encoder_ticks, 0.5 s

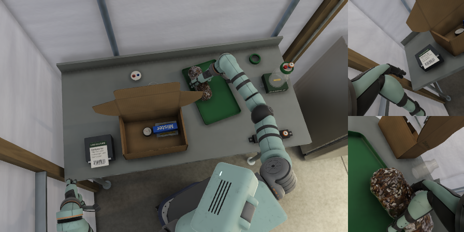R joints 54 40 -20 52 110 -94 -56, 611 -294 42, 17 -2 -99, 14 99 0, 81, tips 13 -10 103, 18 89 104, 3 89 106. L joints 16 38 40 134 157 164 112, 359 413 200, 0 0 -100, -100 0 0, 81, tips 13 10 103, 18 -89 104, 3 -89 105. Torso joints 251. Base. Camera 135 170 1283, 29 -19 -94, -47 -88 4
2659,2506,1822,2638,3305,978,1412,81,13,-10,103,18,89,104,3,89,106,2230,2476,2498,3577,3830,3918,3324,81,13,10,103,18,-89,104,3,-89,105,251,0,0,2048

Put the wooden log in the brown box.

2660,2506,1822,2637,3305,978,1413,73,13,0,105,18,80,106,3,83,105,2230,2476,2498,3577,3830,3918,3324,81,13,10,103,18,-89,104,3,-89,105,251,0,0,2048
